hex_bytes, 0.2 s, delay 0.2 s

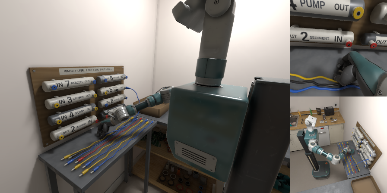R -277 490 758, -37 86 -34, -66 1 75, 12, tips 15 27 124, 15 65 125, 6 44 74, -10 40 66, -21 39 59. Base. Camera 505, 1 27 96, 100 -5 0

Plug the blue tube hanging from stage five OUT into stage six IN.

7D58067DC800800800E0F800800800800800800800800800800800800800800800800800800
